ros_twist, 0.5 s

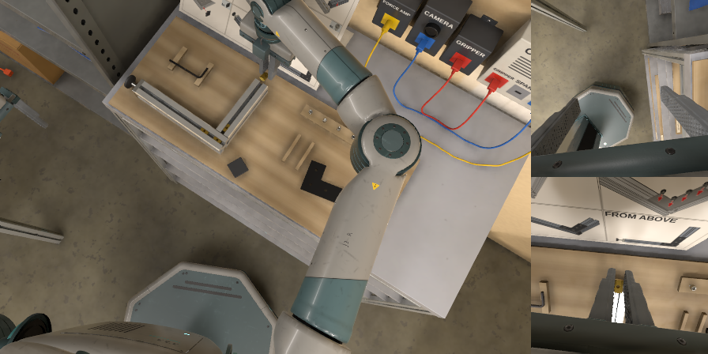R 734 -124 910, -3 2 -100, -45 -89 0, 14. L 422 332 1040, 0 0 -100, 91 -42 0, 128. Base. Camera 240 -182 1867, 24 2 -97, 15 -99 1

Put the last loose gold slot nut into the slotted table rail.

right_twist: {linear: {x: -0.008, y: 0.004, z: -0.023}, angular: {x: 0.01, y: -0.02, z: 0.01}}
right_gripper: {position: 0.000}
left_twist: {linear: {x: 0.000, y: 0.000, z: 0.000}, angular: {x: 0.00, y: 0.00, z: 0.00}}
left_gripper: {position: 0.128}
cmd_vel: {linear: {x: 0.000, y: 0.000}, angular: {z: 0.000}}
